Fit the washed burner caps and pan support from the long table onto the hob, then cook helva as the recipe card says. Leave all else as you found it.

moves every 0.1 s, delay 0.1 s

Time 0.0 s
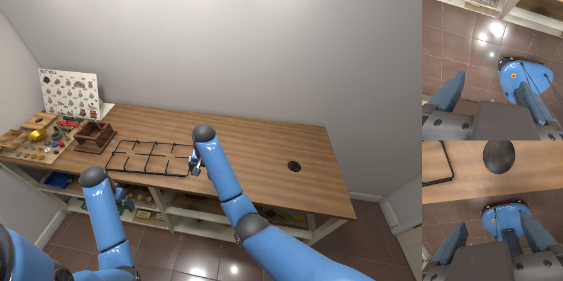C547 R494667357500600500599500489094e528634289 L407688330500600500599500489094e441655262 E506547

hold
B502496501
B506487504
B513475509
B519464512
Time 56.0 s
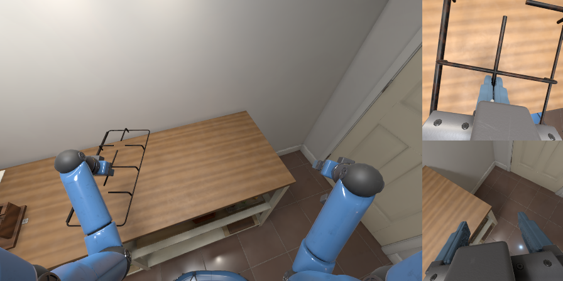C550 R603640334530577557588500453086e560654254 L395671350500593538600500499006e433651266 E500550

B500497491
B500494481
B500490470
B500486461
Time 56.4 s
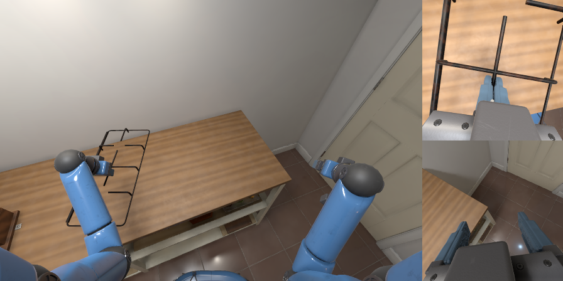C550 R603639334531576557588500452086e560654254 L396672350500593538600500499006e432651265 E500550

B500483452
B500480445
B500478438
B499477432
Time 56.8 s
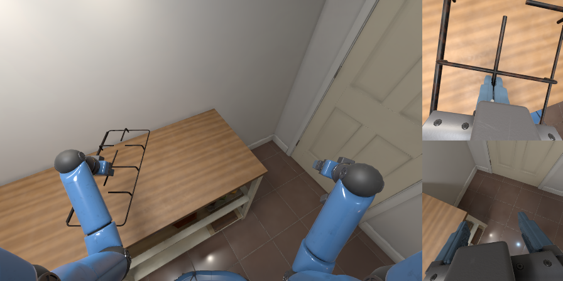C550 R603640334531577557588500453086e560654253 L395672350500593538600500499006e433651266 E500550

B499476427
B499474424
B499473422
B499473421
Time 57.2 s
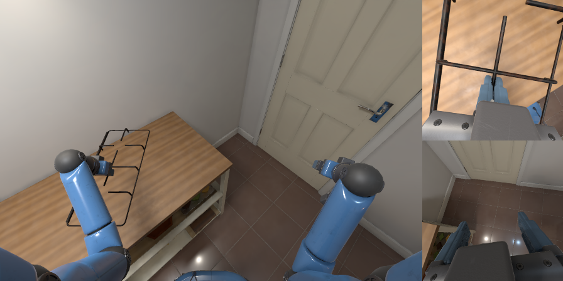C550 R603640334530577557588500453086e560654253 L395672350500593538600500499006e433651266 E500550

B499473422
B499474424
B499475427
B499477432
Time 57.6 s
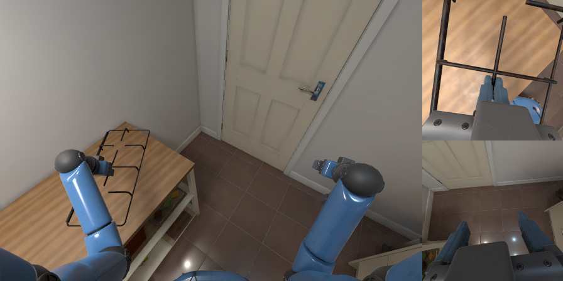C550 R603640334530577557588500453086e559654253 L395671350500593538600500499006e432651266 E500550

B499478438
B500481445
B500484453
B500487462
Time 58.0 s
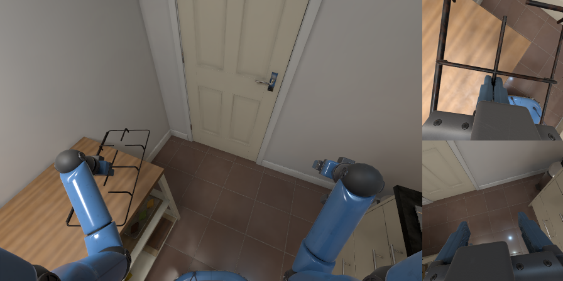C550 R603640334530577557588500453086e559654253 L395671350500593538600500499006e432651266 E500550

B500490471
B501494480
B500497490
B501499495
